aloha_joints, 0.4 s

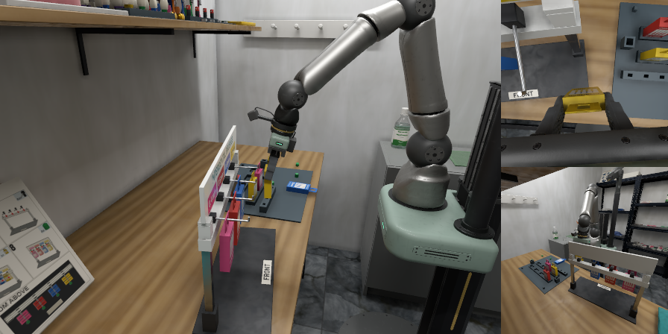R joints -5 12 18 120 -14 37 24, 474 155 209, 24 2 -97, 15 -99 2, 51. Torso joints 519. Base. Camera 306 994 573, 24 -89 -38, -96 -26 1
[-0.091, 0.213, 0.317, 2.086, -0.237, 0.638, 0.418, 0.46, 0.519, 0.000, 0.000, 0.000]

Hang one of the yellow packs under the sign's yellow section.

[-0.188, 0.216, 0.344, 2.029, -0.264, 0.674, 0.539, 0.43, 0.519, 0.000, 0.000, 0.000]
